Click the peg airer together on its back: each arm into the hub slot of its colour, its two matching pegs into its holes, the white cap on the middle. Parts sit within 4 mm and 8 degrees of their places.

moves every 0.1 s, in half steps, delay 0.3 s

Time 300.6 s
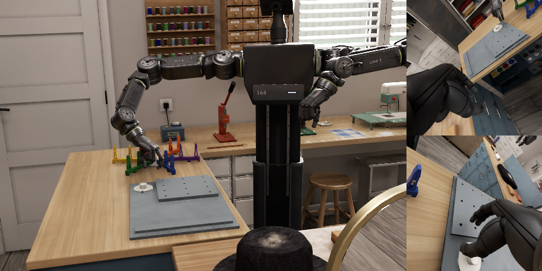C514 R448622617501600495593497463041t513514604i520566605m505568605r491534555l482533550e445541688 L583579582500600500595500532012t513478605i512443606m506463562r491467556l482467550e677526608

R495514485
hold
hold
R501500501
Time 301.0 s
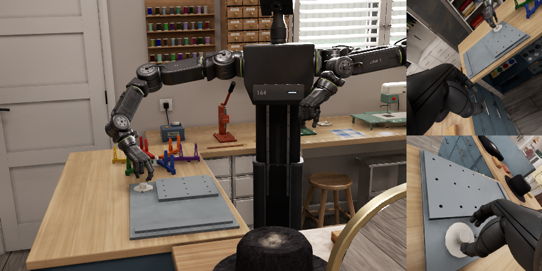C514 R443627606500600501581500441041t513513604i520566605m505566605r492533556l482532550e445547678 L583579582500600500595500532012t513478605i512443606m506463562r491467556l482467550e677526608

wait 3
R503508503
R503518503
R503524503
R501526501
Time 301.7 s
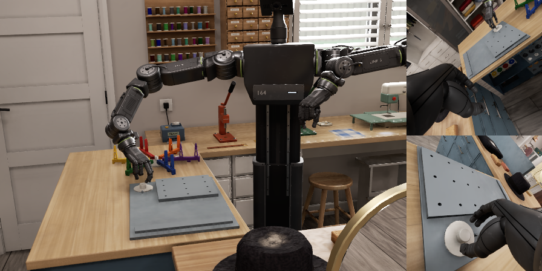C514 R443628606500600500580500440042t513512604i520566605m505566605r492533556l482532550e446548678 L583579582500600500595500532012t513478605i512443606m506463562r491467556l482467550e677526608

R501522501
R501516501
hold
hold
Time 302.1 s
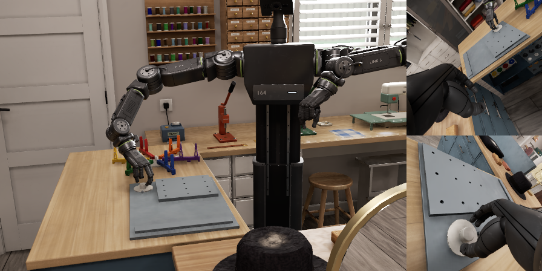C514 R443632606500600500580500440042t513512604i520566605m505566605r492533556l482532550e446550676 L583579582500600500595500532012t513478605i512443606m506463562r491467556l482467550e677526608

hold
hold
Rt501512500i498495500m498495501
Ri499496501
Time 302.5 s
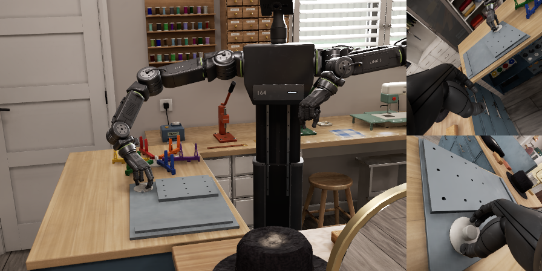C514 R443634606500600500580500440042t513512604i520566605m505566605r492533556l482532550e446551676 L583579582500600500595500532012t513478605i512443606m506463562r491467556l482467550e677526608

Rt501510500i499496501m498496501
Ri500495500m499495500
Ri500493500m500494500
Ri500493500m500494500
Ri499494499m500494499
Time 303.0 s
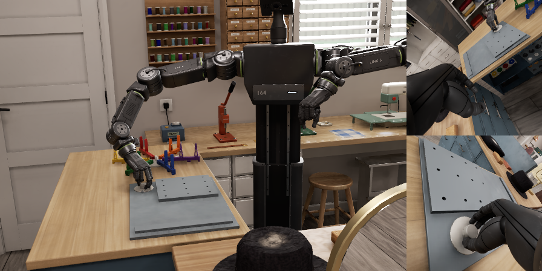C514 R443634606500600500580500440027t514523604i518562606m503562606r492533556l482532550e446551676 L583579582500600500595500532012t513478605i512443606m506463562r491467556l482467550e677526608

Rt500502500i499492498m500494499
Rt500504500m500494499
Rt500506499m501493499
Rt501509498m501493498
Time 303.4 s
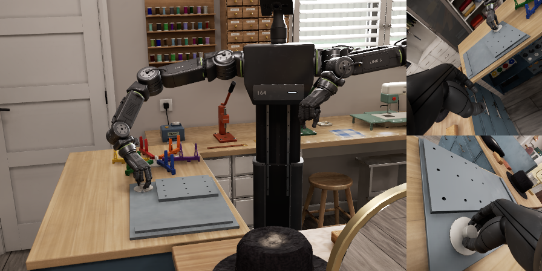C514 R443634606500600500580500440021t514522605i518556606m503555606r492533556l482532550e446551676 L583579582500600500595500532012t513478605i512443606m506463562r491467556l482467550e677526608

R501500501t501511498m501492497
Rt500512497
hold
R503494503
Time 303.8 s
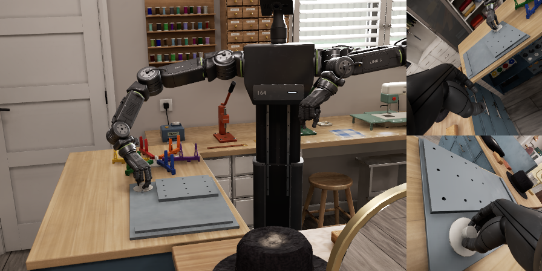C514 R443634606500600500580500440019t514521605i518555606m504552606r492533556l482532550e446551676 L583579582500600500595500532012t513478605i512443606m506463562r491467556l482467550e677526608

R503486503
R502462507500498500500
R502432515500494500500
R504406541500488500500
R503388575500478500500
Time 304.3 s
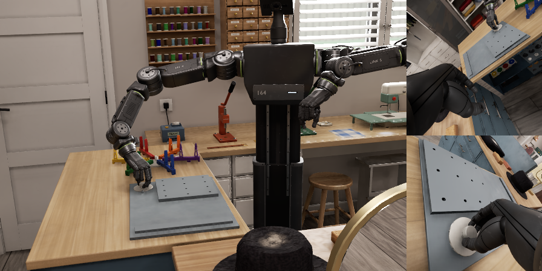C514 R443633606500600500580500440019t514522605i518555606m504552606r492533556l482532550e446550676 L583579582500600500595500532012t513478605i512443606m506463562r491467556l482467550e677526608

R505390614500466500500
R504404649501456499500e506434610
R505432671503448500500
R504462681503446500500
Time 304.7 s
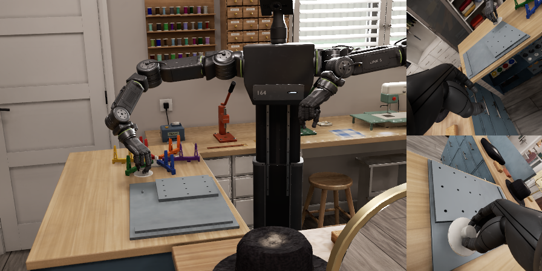C514 R443617615499600500586501448019t514522605i518555606m504551606r492533556l482532550e445541687 L583579582500600500595500532012t513478605i512443606m506463562r491467556l482467550e677526608

R506482685503444500500
R506494685503444497500
R507508687503442497500e533438565
R507524687503444497500e529434542
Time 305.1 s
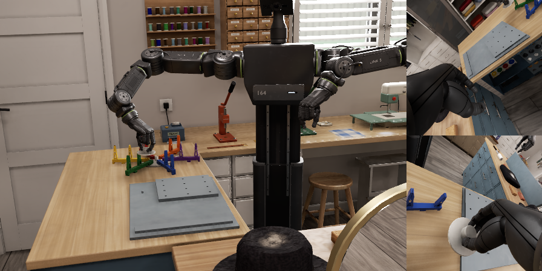C514 R443608638498600500596502471019t514522605i518555606m504551606r492533556l482532550e447533701 L583579582500600500595500532012t513478605i512443606m506463562r491467556l482467550e677526608

R505544677503446500500
R504564660503452500500
R503578629503460500500
R502580593503472500500
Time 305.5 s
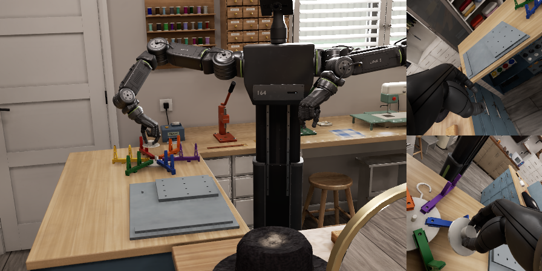C514 R444610667499600500600501501019t514522605i518555606m504551606r492533556l482532550e453524713 L583579582500600500595500532012t513478605i512443606m506463562r491467556l482467550e677526608

R503568556503482500500
R503548530
R502526513
hold
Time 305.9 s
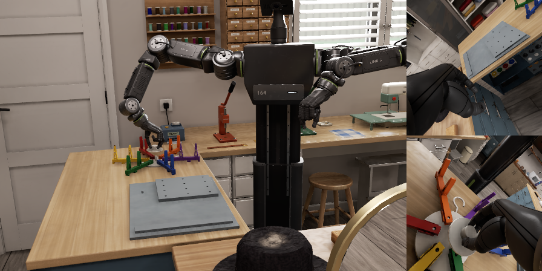C514 R445622687499600500598501521019t514522605i518555606m504551606r492533556l482532550e454521714 L583579582500600500595500532012t513478605i512443606m506463562r491467556l482467550e677526608

hold
R503500503
hold
hold
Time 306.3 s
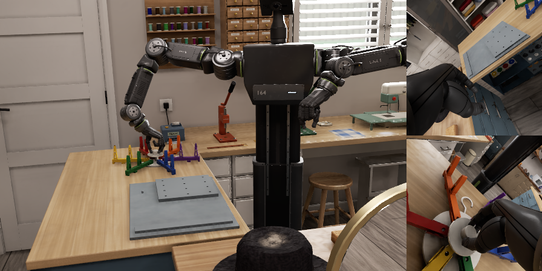C514 R445627689499600501597501524019t514522605i518555606m504551606r492533556l482532550e453524712 L583579582500600500595500532012t513478605i512443606m506463562r491467556l482467550e677526608

R501502501497500495500
R501506501495500490500
R501510501495500490500
R500512500
R501512501
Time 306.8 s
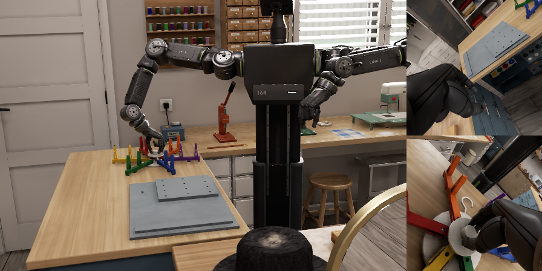C514 R445627689500600501597500524019t514522605i518555606m504551606r492533556l482532550e452524712 L583579582500600500595500532012t513478605i512443606m506463562r491467556l482467550e677526608

R501512501
hold
hold
hold
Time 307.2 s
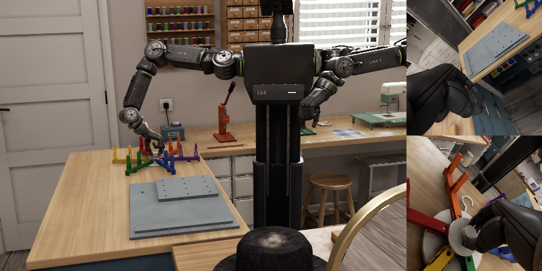C514 R445630689504600499597497524019t514522605i518555606m504551606r492533556l482532550e451527710 L583579582500600500595500532012t513478605i512443606m506463562r491467556l482467550e677526608

R501506501499500499500
R500514500500500497500
R499520499
R497522500t498503500m499500500
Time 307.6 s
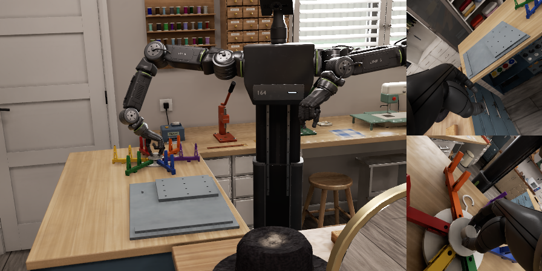C514 R445630689504600499597497524019t514522605i518555606m504551606r492533556l482532550e451527710 L583579582500600500595500532012t513478605i512443606m506463562r491467556l482467550e677526608

R497524500t498505499m499501499
R497526500t498506499
Rt499504500m500499499
Rt499504500
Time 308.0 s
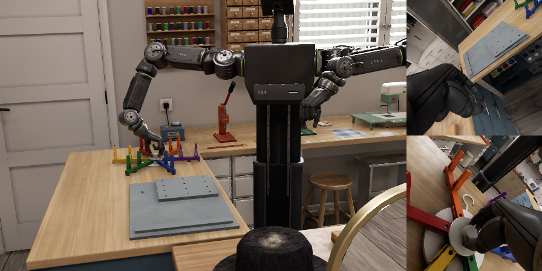C514 R445631689505600499597496524019t514522605i518555605m503552606r492533556l482532550e450528709 L584579582500600500595500532012t513478605i512443606m506463562r491467556l482467550e677526608

R500514500m501497500
R500504500
R500502500
Rm500499500
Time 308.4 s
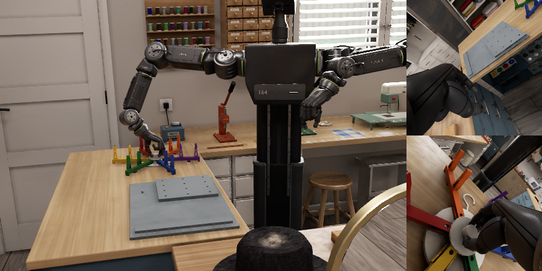C514 R445631689503600499597497523019t513522604i518555605m503552605r492533556l482532550e450528709 L584579582500600500595500532012t513478605i512443606m506463562r491467556l482467550e677526608

Rm500498500
R501504501m500497499
Rm500496499
Rm500495498
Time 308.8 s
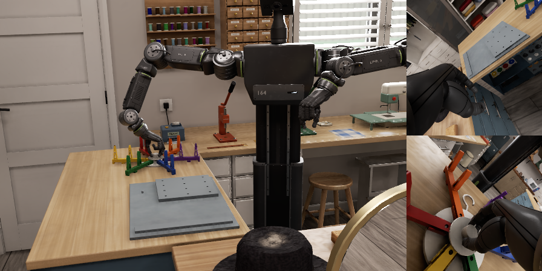C514 R445631689505600499597496524019t513522605i518555606m503552606r492533556l482532550e451528709 L584579582500600500595500532012t513478605i512443606m506463562r491467556l482467550e677526608

R501502501
R501498501
R501494501
R501490501
R501490501m501500500
R503488503
hold
Rt499505499m501499499
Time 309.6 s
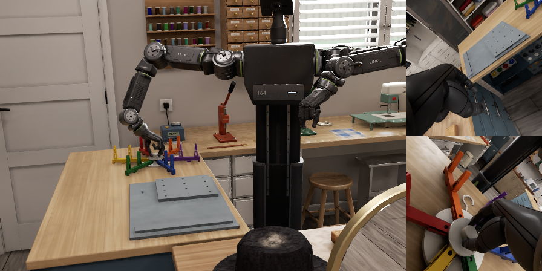C514 R445630689505600499597496524020t513521605i518554606m503551605r492533556l482532550e451527710 L583579582500600500595500532012t513478605i512443606m506463562r491467556l482467550e677526608

Rm501498498
Rm500498498
hold
hold
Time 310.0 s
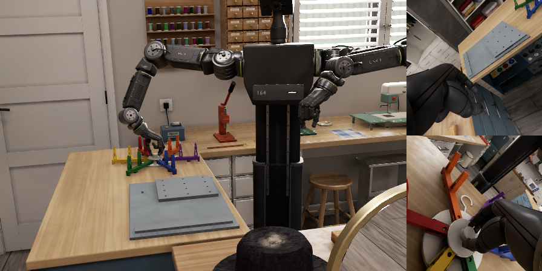C514 R445629689505600499597496524020t512521605i518554605m504552606r492533556l482532550e451527710 L583579582500600500595500532012t513478605i512443606m506463562r491467556l482467550e677526608

R503494500t500502499i500498499m500499500
Rt501500500i500499500m501500500
R501494501t500499500i500501500m500501500
R501492501t500498500i500502500m500502500e505498510
R501488501t500498500i500503500m500503500
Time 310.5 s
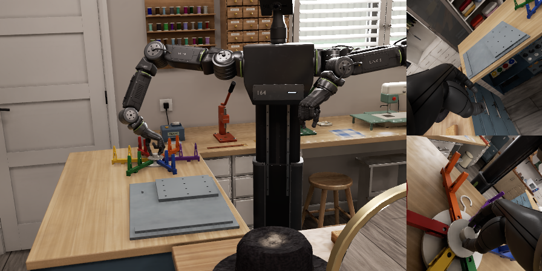C514 R445629689505600499597495524020t512520605i518554605m504552605r492533556l482532550e451527710 L583579582500600500595500532012t513478605i512443606m506463562r491467556l482467550e677526608

R501476501t500497500i500504500m500505500
R501452501t500494499i501509500m500510500
R503424503t500490499i501513500m501514500
R506402503i501511500m501513501e532442537
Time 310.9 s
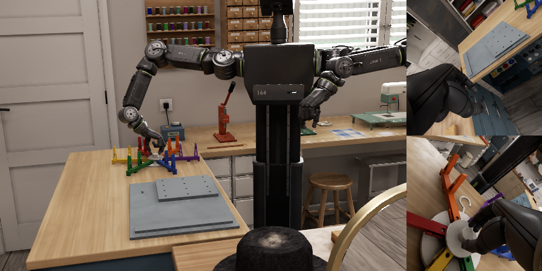C514 R445628689505600499597495524025t513518605i518556605m504554605r492533556l482532550e452526711 L583579582500600500595500532012t513478605i512443606m506463562r491467556l482467550e677526608

R513388504i501507500m501508500e537426531
R534382504e542408519
R557382503500500500500e554402524
R581392503e562408529
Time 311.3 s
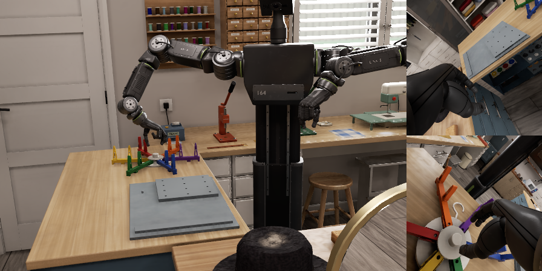C514 R445616689505600499597496524048t512509604i519569606m505569605r492533556l482532550e455521716 L583579582500600500595500532012t513478605i512443606m506463562r491467556l482467550e677526608

R592408502
R580436504
R558464504
hold
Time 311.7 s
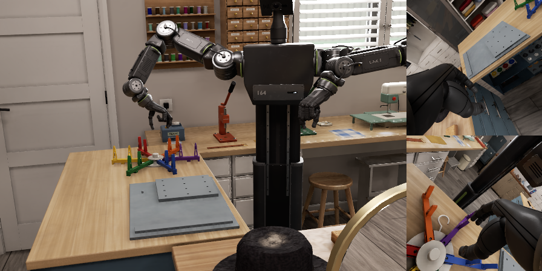C514 R455597689504600499597497524051t512508604i519571606m505571605r492533556l482532550e466503722 L583579582500600500595500532012t513478605i512443606m506463562r491467556l482467550e677526608

hold
R504498501
hold
hold
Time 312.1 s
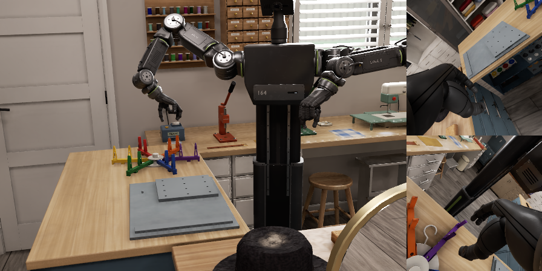C514 R462592689504600499597496524051t512508604i519571606m505571605r492533556l482532550e470500724 L584579582500600500595500532012t513478605i512443606m506463562r491467556l482467550e677526608

hold
hold
hold
hold
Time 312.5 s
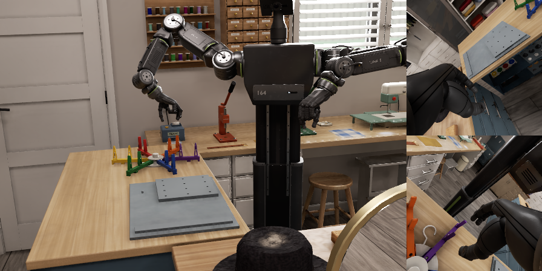C514 R462592689504600499597496524051t512508604i519571606m505571605r492533556l482532550e470499724 L583579582500600500595500532012t513478605i512443606m506463562r491467556l482467550e677526608

hold
hold
hold
hold
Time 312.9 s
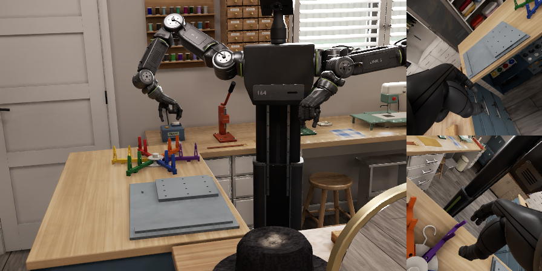C514 R463592689505600499597496524051t512508604i519571606m505571605r492533556l482532550e470499724 L583579582500600500595500532012t513478605i512443606m506463562r491467556l482467550e677526608

hold
hold
hold
hold
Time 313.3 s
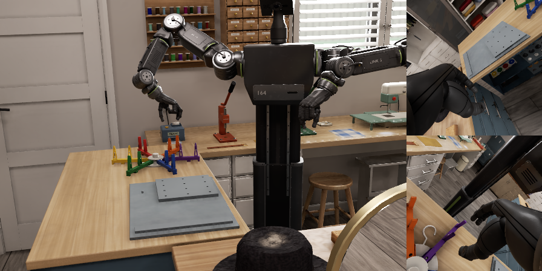C514 R463592689505600499597496524051t512508604i519571606m505571605r492533556l482532550e470499724 L583579582500600500595500532012t513478605i512443606m506463562r491467556l482467550e677526608

done
